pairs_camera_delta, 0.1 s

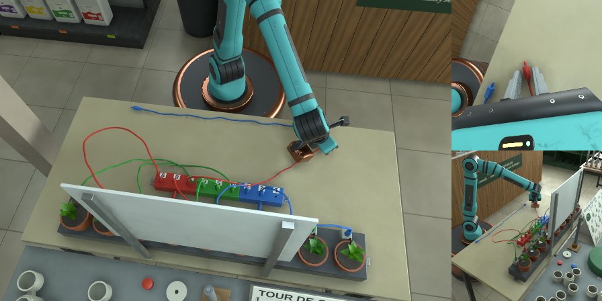R 341 -24 1154, 46 21 86, 46 78 -44, 25. Camera 1023, -2 -48 -87

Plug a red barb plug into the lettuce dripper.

position x=+0 y=+2 z=+3 rotation rx=+0.0 ry=-0.1 rz=+0.0
